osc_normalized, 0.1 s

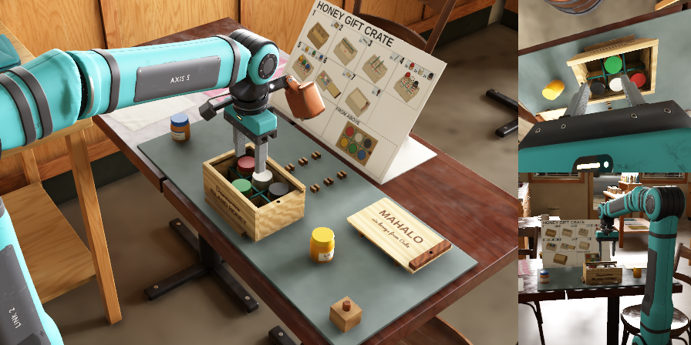R 566 -79 159, 0 0 -100, 33 94 0, 57. Camera -256 -649 934, 65 43 -63, 56 -83 1

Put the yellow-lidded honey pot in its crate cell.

[-0.009, -0.138, -0.020, 0.003, 0.002, 0.000, -0.11]
